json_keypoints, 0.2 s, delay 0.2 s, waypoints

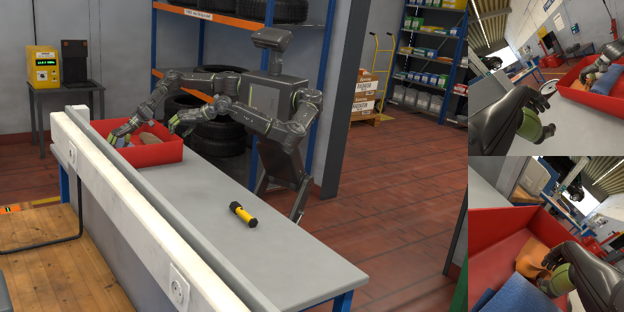R 570 -467 892, 25 -6 -97, 94 -21 25, 25, tips 15 27 125, 21 66 125, 4 67 125, -12 67 122, -28 69 109. L 567 -102 1080, 8 -41 -91, -60 70 -37, 32, tips 15 -24 124, 21 -70 125, 4 -70 125, -13 -71 121, -27 -73 109. Base. Camera 1909 1077 1670, -78 -52 -36, -58 81 8
{"right": {"points": [540.2, -460.3, 1008.0, 548.8, -462.7, 886.3, 590.8, -472.2, 897.6], "thumb": [14.7, 27.0, 124.6], "index": [21.0, 66.4, 125.3], "middle": [3.8, 66.7, 125.1], "ring": [-12.4, 66.8, 121.7], "little": [-27.7, 68.8, 109.0]}, "left": {"points": [558.2, -52.8, 1188.9, 551.8, -84.1, 1070.4, 583.0, -120.5, 1089.6], "thumb": [14.6, -23.9, 123.9], "index": [20.9, -70.5, 125.5], "middle": [3.9, -70.5, 125.1], "ring": [-12.5, -71.1, 121.4], "little": [-27.3, -72.9, 109.0]}, "base": [0.0, 0.0, 0.000]}

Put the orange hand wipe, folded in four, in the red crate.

{"right": {"points": [531.7, -456.6, 1035.9, 537.5, -458.3, 913.7, 582.5, -468.5, 925.3], "thumb": [14.6, 25.4, 124.6], "index": [21.0, 67.6, 125.4], "middle": [3.8, 67.4, 125.1], "ring": [-12.4, 68.0, 121.6], "little": [-27.2, 70.2, 109.0]}, "left": {"points": [557.5, -53.0, 1188.9, 551.7, -84.4, 1070.5, 583.0, -120.3, 1089.6], "thumb": [14.7, -23.7, 123.9], "middle": [4.0, -70.5, 125.1], "little": [-27.3, -72.1, 109.0]}, "base": [0.0, 0.3, 0.000]}
